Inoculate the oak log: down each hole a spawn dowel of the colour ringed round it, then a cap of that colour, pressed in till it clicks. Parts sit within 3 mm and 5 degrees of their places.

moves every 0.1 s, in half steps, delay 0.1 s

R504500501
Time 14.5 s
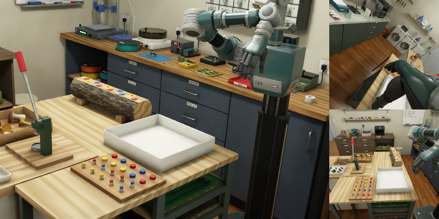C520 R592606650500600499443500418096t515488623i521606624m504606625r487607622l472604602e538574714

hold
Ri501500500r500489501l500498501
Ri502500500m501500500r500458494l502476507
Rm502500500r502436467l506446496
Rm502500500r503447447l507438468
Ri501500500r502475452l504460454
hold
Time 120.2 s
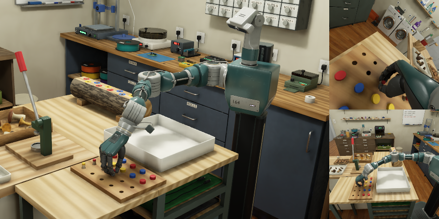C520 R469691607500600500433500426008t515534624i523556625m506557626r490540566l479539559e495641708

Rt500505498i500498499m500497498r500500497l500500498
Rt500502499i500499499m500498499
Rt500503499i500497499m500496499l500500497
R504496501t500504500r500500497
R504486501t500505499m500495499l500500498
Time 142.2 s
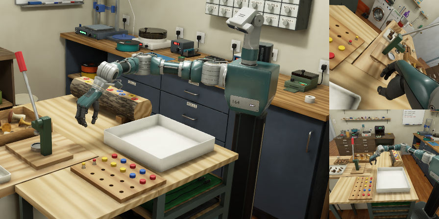C520 R435676676500600501427501432026t515526625i524567625m506567625r490540566l479539560e483636772

R513510391
R513514389
R515516390
R515514390498502501500
R515514392
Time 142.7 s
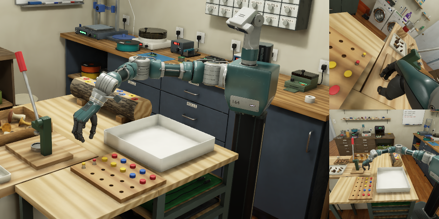C520 R438680647500600501426501432026t515526625i524567625m506567625r490540566l479539560e482633745

R513514391499502502500
R513516398
R513514406
R510512430
R508508452498502501500
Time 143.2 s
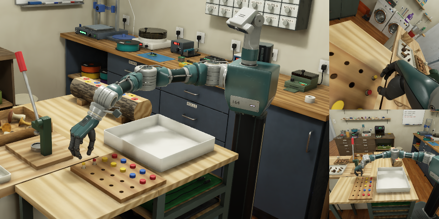C520 R440684620500600501426501433026t515526625i524567625m506567625r490540566l479539560e491636716

R504502478
hold
hold
R503498503
R506500502t500502500i500498500m500498500
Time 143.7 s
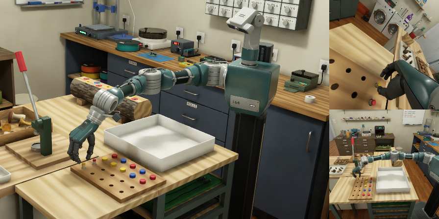C520 R440685616500600500425500434026t515526625i524567625m506567625r490540566l479539560e496637707

R508512507t500505499m500499500
R511522512t500503500i500498500m500499500
R509528511t500505500i500495500m500496500
R507524504t500504500i500495500e501508496
R504514501t500505500i500495500m500496500
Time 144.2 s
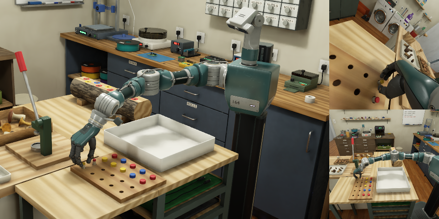C520 R441690617500600500425500434018t515531625i524563626m506564625r490540566l479539560e494639710

Rt500505500i500495500m500496500
Rt500504500i500495500m500496500
Rt500503500m500496500
Ri500499500m500499500
Rt500506498i499497499m500498499r500500499l500500499
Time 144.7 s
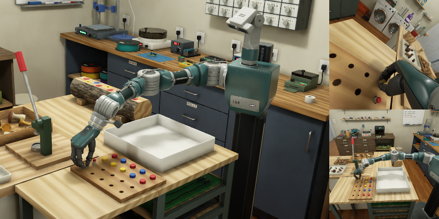C520 R441691617500600500425500434006t515536625i524557626m506559625r490540566l479539560e494639709

Rt501510496i499495498m500497498r500500497l500500497
Rm500496498l501500497
Rm500495498r500500497
Rt500508498r500500497l501501497
R505498504t500505499i499497499m500497499
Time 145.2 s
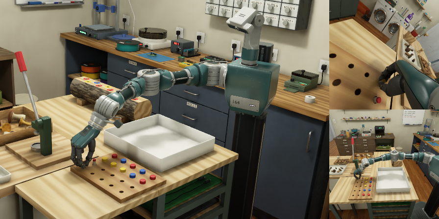C520 R441691617500600500425500434003t516539623i524555625m506558625r490540563l480539557e494639709

R507498506r500500497
Rr500500497l500500498
Rr499501498
hold
Rr499501499l500501499
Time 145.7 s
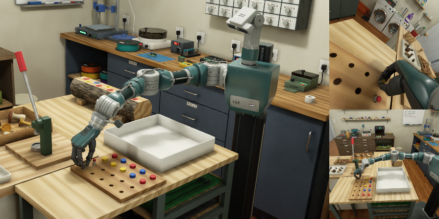C520 R442691617500600500425500434004t515538624i523556625m506558625r490540559l479540553e494639710

R504492501
R504482501
R506468502i500498499r500502499
R505452504
R500448521
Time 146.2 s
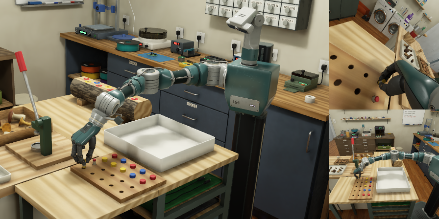C520 R442687617500600500425500434004t515538624i524556625m506558625r490541558l479541552e494638710

R493458560
R487472596e451482598
R484478614500502500500t500506498i499497499m500496498
R488478613t501507498l500501499
R489478611t501508497i499496499m499495498r500501499
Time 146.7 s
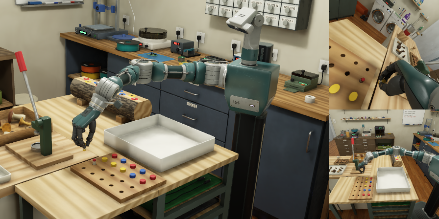C520 R439679637499600500424499435004t515538624i524556625m506558625r490542557l479541552e485633729

R489480611502500499500
R486482613502502499500
R486482613r500500499
R484480612
R486480613
